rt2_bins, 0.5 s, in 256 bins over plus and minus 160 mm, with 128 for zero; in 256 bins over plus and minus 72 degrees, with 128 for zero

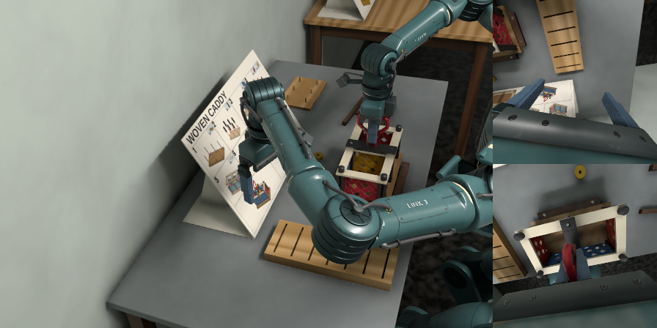R 389 60 146, -1 -1 -100, 37 -93 0, 8. L 418 398 214, 0 0 -100, 0 100 0, 110. Base. Camera -171 993 954, 57 -52 -63, -72 -69 -8

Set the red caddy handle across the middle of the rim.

0 128 128 122 128 128 128 255 128 128 128 128 128 128 0 128 128 128
